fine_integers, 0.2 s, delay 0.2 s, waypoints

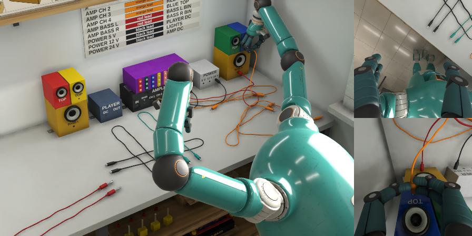R 408 -736 145, 14 -8 -99, 54 84 1, 4, tips 0 -12 130, 12 8 130, -12 11 132. L 370 168 258, 0 0 -100, 0 -100 0, 126, tips 0 75 145, 12 -74 147, -12 -74 147. Base. Camera -137 1379 1231, 32 -76 -56, -92 -40 2
40820,-73635,14501,8359,28605,-540,375,0,-1181,13000,1152,757,13026,-1151,1051,13191,37040,16836,25846,31397,6,31,12610,0,7514,14544,1152,-7403,14656,-1151,-7404,14656,0,0,0

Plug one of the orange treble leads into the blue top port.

40958,-73811,14300,8288,28513,-608,0,0,317,12002,1152,-339,12443,-1152,-359,12380,37212,16620,25786,31413,3,-6,12610,0,7514,14544,1151,-7403,14656,-1152,-7404,14656,49,10,8
